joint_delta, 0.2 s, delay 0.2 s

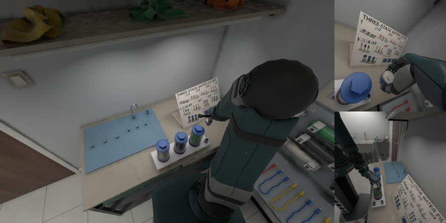R joints 27 12 139 -8 1, 446 -177 254, 1 0 -100, 89 -46 0, 35, tips 15 21 124, 24 71 125, 6 71 125. Torso joints 704. Base. Head -10 49. Camera 15 160 893, 65 -11 -75, -17 -98 0

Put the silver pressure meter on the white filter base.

R543605521374495485t501518496i499492498m500491497 B500500500
